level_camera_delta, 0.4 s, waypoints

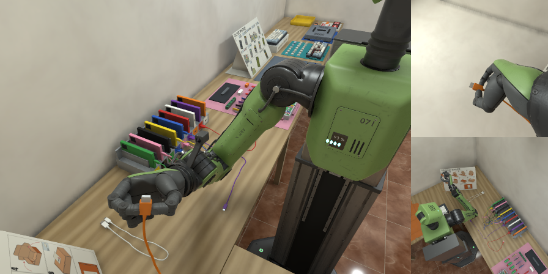R -89 301 206, 20 -35 -91, -97 -18 -14, 4, tips 18 33 106, 19 58 108, 7 45 62, -10 44 55. Base. Camera 789, -2 63 78, 100 2 0

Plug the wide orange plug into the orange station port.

R498490497497501497496t501508496i501491495m500500500r500500500 B500500500
